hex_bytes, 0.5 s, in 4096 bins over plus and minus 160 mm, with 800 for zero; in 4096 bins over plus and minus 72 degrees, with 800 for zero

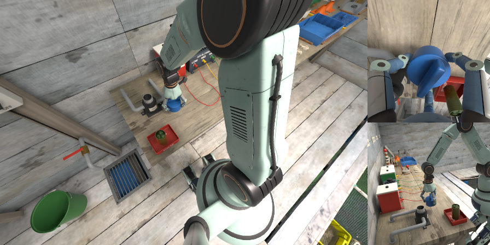R -55 562 407, 2 100 0, 27 0 -96, 73, tips 0 -44 146, 38 22 146, -38 23 146. Base. Camera 645, 0 89 46, 100 0 0

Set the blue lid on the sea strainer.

53E6BD3C27FF7F8729980800800800800800800800800800800800800
